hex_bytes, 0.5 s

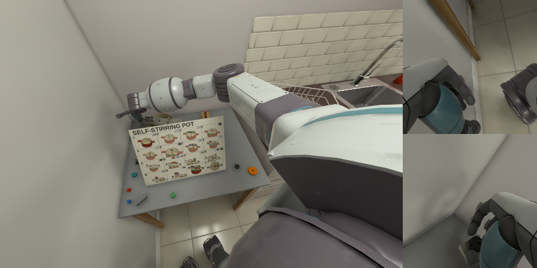R -396 644 628, -4 100 3, -53 -4 85, 14, tips 19 34 133, 32 82 135, 9 55 89. L -201 971 -176, 27 89 -36, 53 -45 -72, 30, tips 21 -33 153, 30 -83 154, 6 -83 155. Base. Head -36 51. Camera 1533, 0 78 63, 100 0 0

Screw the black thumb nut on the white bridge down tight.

7D181D8038157F864BDC88268007F57D38047F5800800810800800800800800800BFE800800800800800800800800800800800800800800
